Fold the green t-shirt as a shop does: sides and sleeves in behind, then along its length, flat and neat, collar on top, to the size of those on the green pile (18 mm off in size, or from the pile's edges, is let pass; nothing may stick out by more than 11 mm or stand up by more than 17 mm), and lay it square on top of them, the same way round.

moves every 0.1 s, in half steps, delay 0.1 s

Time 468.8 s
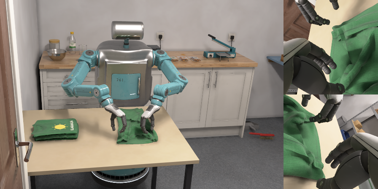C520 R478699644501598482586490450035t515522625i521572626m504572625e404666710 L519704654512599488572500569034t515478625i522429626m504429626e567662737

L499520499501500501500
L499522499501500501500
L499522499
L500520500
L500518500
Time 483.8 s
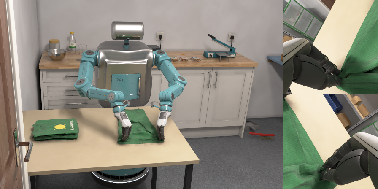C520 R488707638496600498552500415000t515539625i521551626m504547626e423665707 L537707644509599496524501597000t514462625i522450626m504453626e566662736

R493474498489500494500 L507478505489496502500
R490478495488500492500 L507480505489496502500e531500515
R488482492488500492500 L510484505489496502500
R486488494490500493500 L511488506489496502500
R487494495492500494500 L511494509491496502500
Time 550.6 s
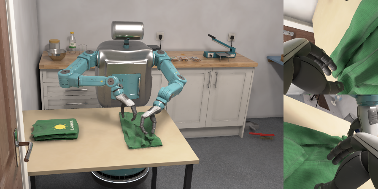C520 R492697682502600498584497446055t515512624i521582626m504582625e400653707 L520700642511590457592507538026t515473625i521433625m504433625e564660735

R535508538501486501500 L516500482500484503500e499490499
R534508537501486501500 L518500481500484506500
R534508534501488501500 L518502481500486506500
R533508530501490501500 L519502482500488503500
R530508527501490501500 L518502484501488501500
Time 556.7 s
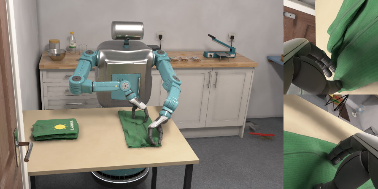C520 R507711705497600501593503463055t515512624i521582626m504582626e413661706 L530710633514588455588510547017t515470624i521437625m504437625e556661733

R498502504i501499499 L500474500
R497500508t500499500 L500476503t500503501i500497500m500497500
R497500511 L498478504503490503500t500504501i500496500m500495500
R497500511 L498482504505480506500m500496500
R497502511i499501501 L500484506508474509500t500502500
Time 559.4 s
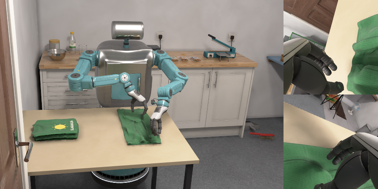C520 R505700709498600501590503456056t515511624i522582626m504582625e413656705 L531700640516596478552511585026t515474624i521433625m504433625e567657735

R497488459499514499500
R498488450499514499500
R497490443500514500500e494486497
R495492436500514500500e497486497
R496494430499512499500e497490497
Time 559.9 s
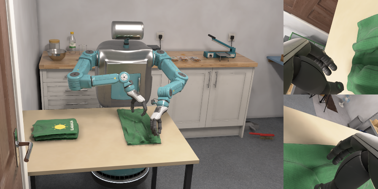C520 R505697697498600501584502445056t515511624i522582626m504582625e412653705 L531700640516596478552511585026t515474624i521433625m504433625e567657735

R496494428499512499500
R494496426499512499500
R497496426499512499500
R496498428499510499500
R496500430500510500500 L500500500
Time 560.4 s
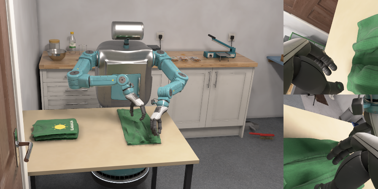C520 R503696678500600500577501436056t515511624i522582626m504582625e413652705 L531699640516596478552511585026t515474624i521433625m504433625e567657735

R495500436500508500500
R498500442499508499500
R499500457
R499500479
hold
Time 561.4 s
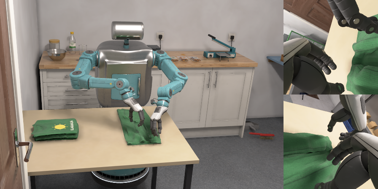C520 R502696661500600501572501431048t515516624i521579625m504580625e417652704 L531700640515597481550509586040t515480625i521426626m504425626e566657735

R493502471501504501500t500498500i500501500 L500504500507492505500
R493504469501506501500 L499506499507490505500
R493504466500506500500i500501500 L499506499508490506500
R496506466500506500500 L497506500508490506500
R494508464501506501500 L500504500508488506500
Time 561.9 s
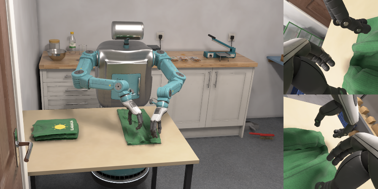C520 R500697653499600502569502427050t515515624i521579625m504580625e420651704 L530701640512599489542505591050t515486624i521421626m504420625e562656733

R494508464500506503500 L500506500508488506500
R496508466500506503500 L499506499510488505500
R497510467501508501500 L499506499510490505500
R498512469501508501500 L499506499508490506500
R498512469501506501500 L500506500508490506500
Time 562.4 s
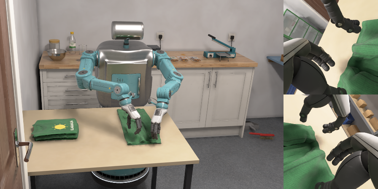C520 R499700644497600504564504423050t515515624i521579625m504580625e426651704 L530703640507600498533499594050t515486624i521421626m504420625e558655732

R501514472501506501500 L500504500508490506500
R501514475503508503500 L497504500507490505500
R501514477 L499504499507490505500
R502512479501506501500 L499504499506492503500
R502514482501506501500 L500504500506494503500
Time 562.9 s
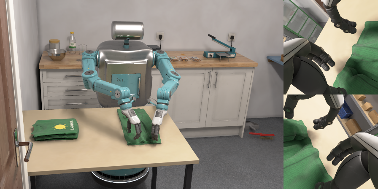C520 R499703637496600506559507420050t515515624i521579625m504580625e435651705 L529704640503600505525494597050t515486624i521421626m504420625e553653730

R501512486 L500504500504494502500
R500506492 L500502500
hold
L500500500501500501500
hold
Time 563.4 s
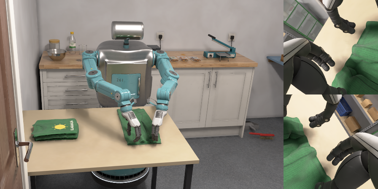C520 R499705636496600506558508419050t515515624i521579625m504580625e439651706 L529705641502600508522492597050t515486624i521421626m504420625e551653730

L500500500500500500500
R500502500 L500502500
R500506500 L500506500
R500510500 L500508500
R500510500 L500510500
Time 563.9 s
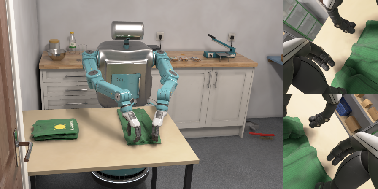C520 R499706635496600506558508419050t515515624i521579625m504580625e439652706 L529705641502600508522492597050t515486624i521421626m504420625e551653730

R500512500499502499500 L500512500499500501500
R500514500 L500514500
R500514500 L500514500497500500500
R500514500 L500514500
R500514500499500499500 L500514500
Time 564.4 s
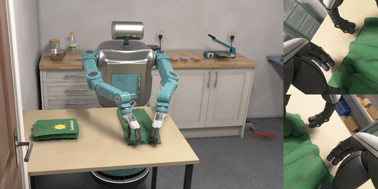C520 R499709635496600506557507418050t515515624i521579625m504580625e439654706 L529709641501600506522494597050t515486624i521421626m504420625e552655731

R500512500 L500514500
R499512499 L500512500499500501500
R500510500 L500510500
hold
R500504500 L500504500
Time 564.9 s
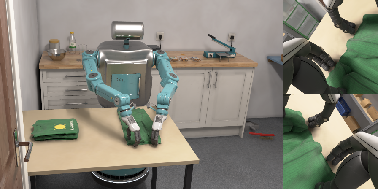C520 R499711635497600505557506418050t515515624i521579625m504580625e439655707 L529711640501600505522495597050t515486624i521421625m504421625e552657731

hold
R500504500
R500504500499500501500i501501500 Lt501499500
hold
hold
R499504501t500503500i500498500m500498500 L501504501t500496500i500503500m500503500
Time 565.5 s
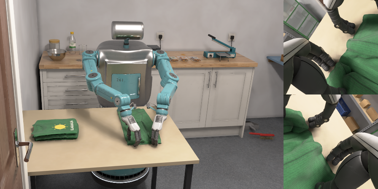C520 R499711635497600504557505418050t515515624i521579625m504580625e439655707 L529711640501600505522495597050t515486624i521421625m504421625e552657731

R497504503t500505500i500495500m500495500 L501504504501500499500t500495500i500505500m500505500
R496504504503500500500t500505500 L503504506t500495500m500505500
R496504504t500504500i500495500m500495500 L503504506t500495500i500505500m500505500
R496504504t500504500i500495500m500495500 L501504504503500500500t500496500i500505500m500505500
R496504504503500503500i500495500 L501504504t500496500i500505500m500505500
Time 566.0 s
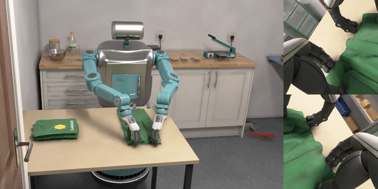C520 R499711636497600505558505418040t515520624i521575625m504574625e437656706 L529711641501600505522495597039t515481625i521426625m504427625e553657731

R496504504t500504500i500495500m500496500 L501504504t500495500i500505500m500505500
R498504504503500503500t500504500i500495500m500496500 L501504504503500500500t500495500i500505500m500505500
R496504504t500504500i500495500m500496500 L501504504504500499500t500495500i500506500m500505500
R496504504504500502500t500504500i500495500m500496500 L500504506t500494500i500506500m500505500
R496504504t500504500i500495500m500496500 L503504506t500494500i500506500m500505500
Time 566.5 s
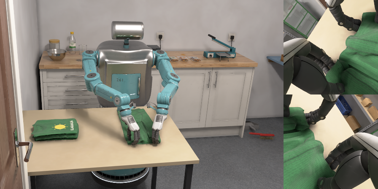C520 R498711637496600506558507419028t515525624i521568625m504567625e437655706 L529711642501600507522492597026t515475625i521433626m504435625e554657731

R497504503503500503500t500504500i500495500m500496500 L503504506504500499500t500494500i500506500m500505500
R496504504503500503500t500504500i500495500m500495500 L501504504t500494500i500506500m500505500
R496504504503500503500t500504500i500495500m500495500 L501504504t500494500i500506500m500505500
R496504504503500503500t500504500i500495500m500495500 L501504504503500500500t500493500i500507500m500506500
R497504503503500503500t500504500i500495500m500495500 L501504504504500499500t500492499i500507499m500506499
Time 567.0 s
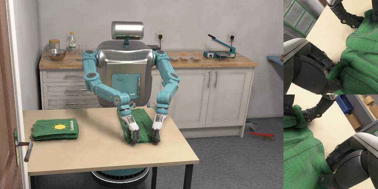C520 R497711638495600508557510419015t516531624i521561626m504560625e436655706 L530711644502600509522491597011t515468625i521441626m504442626e554657732

R497504503504500502500t499505500i500494500m500495500 L501504504504500499500t500492499i500508499m500506500
R497504503504500502500t499505500i500494500m500495500 L501504504t500496499i500508499m500506500
R497504503503500503500t500505500i500494500m500495500 L503504503503500500500i500504499m500506500
Rt500505500i500494499m500495500 Lt500494499i500505499m500502499
Rt500506500i500493499m500495500 Lt501485496i499509497m500504497
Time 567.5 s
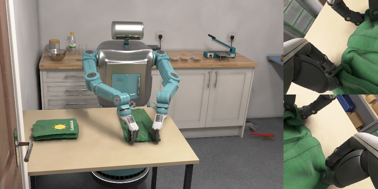C520 R497711639493599510557512419003t515536625i522554626m504553626e437655706 L530711645502599512522488597004t515467626i521447626m504449627e554657731

Rt500508499i500493498m500494499 Lt502477492i498514494m501506496
Rt500509497i499494498m500496498 Lt502472489i498518492m501509495
Rt501518494i498489496m500494497
Rt502526490i497484493m501491495 L500504500t503474490i500517493
Rt502527490i498483493
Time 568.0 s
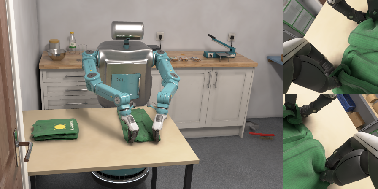C520 R497712639493599510557512419000t515537626i521551626m504551626e437655706 L530711645502599512522488597002t514465625i518447626m504448626e553657731

Ri499483493
hold
hold
hold
hold
R500502500
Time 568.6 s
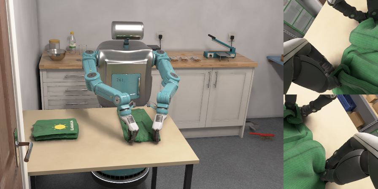C520 R496712639493599510557513419000t516537626i522551626m504550626e437655706 L530711645502599512522488597002t514465625i517447626m504448626e553657731

R500496500 L501498501499500499500
R500490500499500499500 L501492501497500500500
R500484500497500497500 L503486500
R500480500496500498500m500492496 L500480500496500501500
R497478500496500498500t502527489e480486494 L499476501
R499476501496500496500 L501476501496500501500
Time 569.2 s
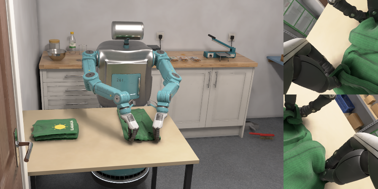C520 R496708639494599508557510419000t516537626i522551626m504549625e434653705 L530708645502600509522490597002t514465625i517447626m504448626e557657732

R500474500495500494500 L500476500493500501500
R500476500492500494500m501493496 L500476500490500501500e529494508
R499474499492500494500 L500476500489498502500
R499474499492500494500 L501474499490498504500
R500474497492502494500 L501476499490500504500
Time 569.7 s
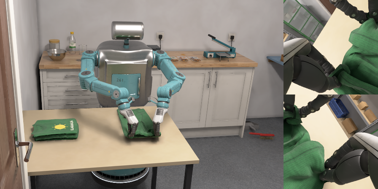C520 R496702639499600502558502418000t516537626i522551626m504548625e427651704 L530702644501600502521498598002t514465625i517447626m504448626e564656734

R501476499492502494500 L501476499490500504500
R501478499492500494500 L501478499490500501500
R500480497492500494500 L500480497490498501500
R499482496492500494500 L500480497490498501500
R500482497492502494500 L500482497491500502500
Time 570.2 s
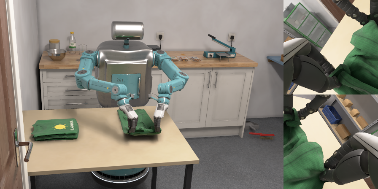C520 R497696638504600494557493418000t516537626i522551626m504548625e422651704 L530696644499600493521507598002t514465625i517447626m504448626e569656736

R503484497495502494500 L500484497491500502500
R502486496496500496500 L500488497493500501500
R502490496494500497500 L502490496493500501500
R500492497494500497500 L500492497
L500494500499498501500
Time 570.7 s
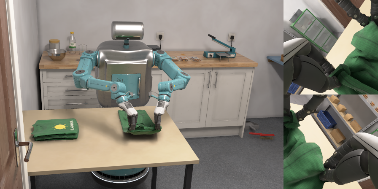C520 R497692636508599488556486418000t516537626i522551626m504548625e420650704 L530692642497599486520514597002t514465625i517447626m504448626e571656737

hold
R500500500 L500500500
hold
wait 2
R500494500499500499500 L501496499497500500500
R500490497 L500490497
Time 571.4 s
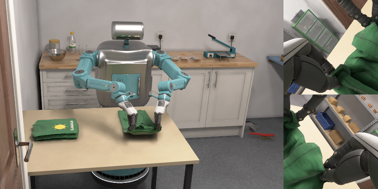C520 R497692636508599488556485418000t516537626i522551626m504548625e420650704 L530691642497599486520515597002t514465625i517447626m504448626e571656737

R500486497496502498500 L501486499496500501500
R500484497494502497500 L500482497496500501500
R500480497494502497500 L503482497493500501500
R502478496496500496500 L502478496493500501500
R502476496496500496500 L503476497493500501500
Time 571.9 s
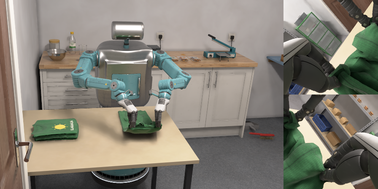C520 R497687636511598484554481418000t516537626i522551626m504548625e418649704 L530687642496598481520519596002t514465625i517447626m504448626e572655737

R502476496493502495500e493486498 L502474496493500501500
R502474496493502495500 L502472496493500501500
R500472497493502495500 L502472496493500501500
R500470497493502495500 L503470497491500502500
R502468496493500495500 L503470497491498502500
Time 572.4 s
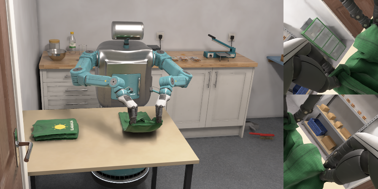C520 R498681634514597479552474419000t516537626i522551626m504548625e416647703 L531680640495597475519526595002t514465625i517447626m504448626e574654738

R502468496493500495500 L503468497491498502500
R500468497493502495500 L502468496490500501500
R500468497492502494500 L502468496490500501500
R502468496492502494500 L500468497491500502500e508486503
R502470496493500495500 L500468497491500502500
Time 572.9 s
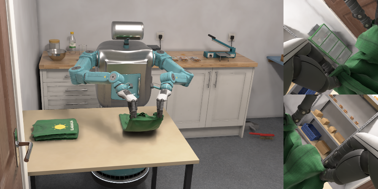C520 R498672633518594472550466420000t516537626i522551626m504548625e415645703 L531672639493594467518534592002t514465625i517447626m504448626e576652738

R500468497492500497500 L501470499491498502500
R500470497493502495500 L503470497491498502500
R500470497493502495500 L503470497492500500500
R500472497493500495500 L501472499492500500500
R500474500493500495500 L501474499493498501500
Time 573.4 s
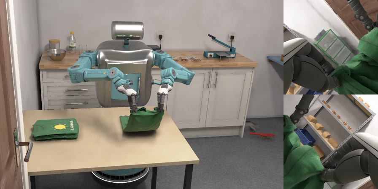C520 R498664632521591466548459422000t516537626i522551626m504548625e414643704 L532664638493591460517541590002t514464625i517447626m504448626e577650739

R501476499493502495500 L500476497493498501500
R501478499494502497500 L500478497493500501500
R501480499494500497500 L500480500494500503500
R500482500 L500482500496500501500
R499486499497500497500 L500484500496498501500
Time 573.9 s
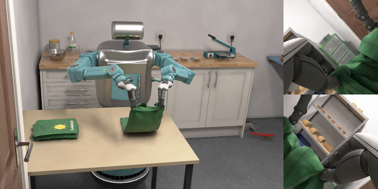C520 R499658632524589461546454424000t516537626i522551626m504548625e413642704 L532658638491589455516546587002t514464625i517447626m504448626e578649739

R500488500497500497500 L500488500
L501494499497500500500
hold
L500500500
R499500499
